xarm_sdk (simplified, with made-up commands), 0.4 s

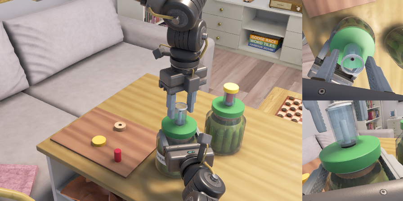R 629 92 870, 42 91 1, 91 -42 0, 83. L 631 96 940, 0 0 -100, 100 -8 0, 48. Camera 132 -455 1429, 50 68 -53, 81 -58 2
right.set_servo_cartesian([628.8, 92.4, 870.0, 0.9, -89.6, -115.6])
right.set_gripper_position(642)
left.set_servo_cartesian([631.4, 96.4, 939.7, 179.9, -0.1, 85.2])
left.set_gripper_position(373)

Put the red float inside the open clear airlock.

right.set_servo_cartesian([629.6, 92.5, 867.8, -1.1, -89.7, -113.6])
right.set_gripper_position(566)
left.set_servo_cartesian([624.4, 102.0, 1020.6, 179.9, 0.1, 85.3])
